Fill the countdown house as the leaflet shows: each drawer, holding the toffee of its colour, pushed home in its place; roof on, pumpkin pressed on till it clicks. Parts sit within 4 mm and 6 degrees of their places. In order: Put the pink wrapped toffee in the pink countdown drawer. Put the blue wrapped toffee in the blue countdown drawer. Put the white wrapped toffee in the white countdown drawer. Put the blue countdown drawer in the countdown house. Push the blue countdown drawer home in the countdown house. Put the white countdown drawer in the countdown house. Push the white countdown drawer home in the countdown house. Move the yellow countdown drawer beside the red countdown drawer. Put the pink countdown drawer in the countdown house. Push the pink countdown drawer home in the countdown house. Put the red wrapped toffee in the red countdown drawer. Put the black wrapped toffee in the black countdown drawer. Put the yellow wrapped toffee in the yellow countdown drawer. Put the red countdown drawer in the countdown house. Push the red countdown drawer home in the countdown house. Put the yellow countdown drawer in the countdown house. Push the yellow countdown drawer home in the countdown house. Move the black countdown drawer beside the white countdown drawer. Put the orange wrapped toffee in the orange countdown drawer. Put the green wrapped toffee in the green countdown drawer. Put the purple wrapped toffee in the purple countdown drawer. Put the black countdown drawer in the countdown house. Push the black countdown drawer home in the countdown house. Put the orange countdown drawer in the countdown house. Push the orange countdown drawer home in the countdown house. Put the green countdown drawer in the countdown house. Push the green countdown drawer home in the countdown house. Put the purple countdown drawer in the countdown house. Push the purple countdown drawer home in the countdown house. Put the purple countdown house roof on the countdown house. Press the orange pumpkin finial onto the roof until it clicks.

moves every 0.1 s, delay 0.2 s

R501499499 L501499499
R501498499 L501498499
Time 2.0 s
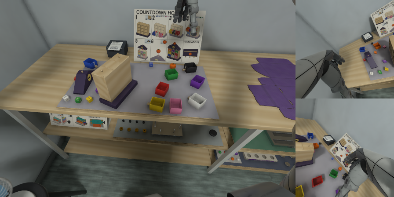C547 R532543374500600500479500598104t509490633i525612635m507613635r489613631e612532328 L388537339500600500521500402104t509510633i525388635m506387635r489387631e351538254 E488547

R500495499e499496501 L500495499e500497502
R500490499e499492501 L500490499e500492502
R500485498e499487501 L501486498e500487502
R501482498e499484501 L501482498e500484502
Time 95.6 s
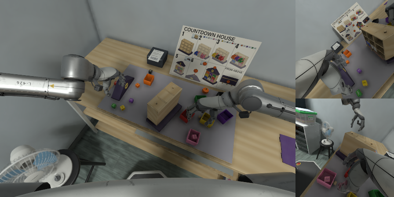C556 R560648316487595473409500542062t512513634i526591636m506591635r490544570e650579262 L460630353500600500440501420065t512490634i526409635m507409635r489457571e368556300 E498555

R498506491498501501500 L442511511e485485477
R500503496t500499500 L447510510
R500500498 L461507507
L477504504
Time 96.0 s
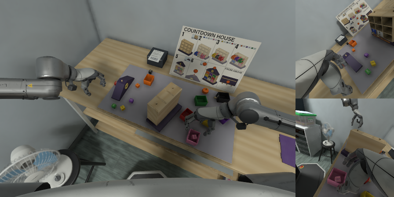C556 R558653309484594469410500544065t512510634i526591636m506592635r490544571e650582257 L434636358501600500440500420065t512490634i526409635m507409635r489457571e358549287 E498555

L488501501
L495500500
hold
hold
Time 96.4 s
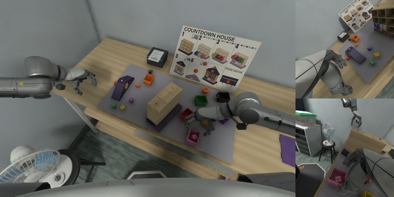C556 R558653309485594469410500544065t512510634i526591636m506592635r490544571e650582257 L425638360501600500440500420065t512490634i526409635m507409635r489457571e356546283 E498555

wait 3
R501500499
hold
R501500499
hold
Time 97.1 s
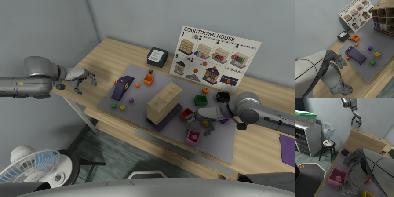C556 R558653309485594469410500544065t512510634i526591636m506592635r490544571e650582257 L425638360500600500440500420065t512490634i526409635m507409635r489457571e356546283 E498555

hold
R500505499
R500512499500499500500t500502500i500499500m500498500
R500519499t501505500i500495500m500495500
R500523499500499500500
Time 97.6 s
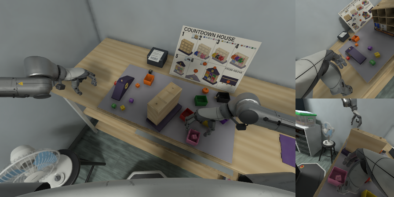C556 R559655309485594469410500544065t512510634i526591636m506592635r490544571e650582257 L425638360500600500440500420065t512490634i526409635m507409635r489457571e356546283 E498555

R501519499t501504500i500495500m500495500
R500510499t501504500i500495500m500495500
R500504499t501504500i500495500m501495500
Rt501504500i500495500m501495500
